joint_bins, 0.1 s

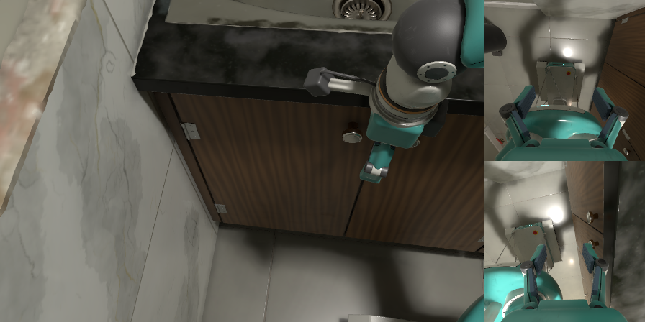R joints 16 -5 129 -29 50 10, 323 -352 844, 5 -6 -100, -16 -99 5, 64. L joints -36 37 96 -19 61 47, 437 -30 839, 0 0 -100, 0 -100 0, 96. Torso joints 387. Camera 403 -50 1401, 15 -42 -89, -98 -15 -10

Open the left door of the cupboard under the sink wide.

123 125 133 116 125 155 140 129 126 130 128 127 127 255 128
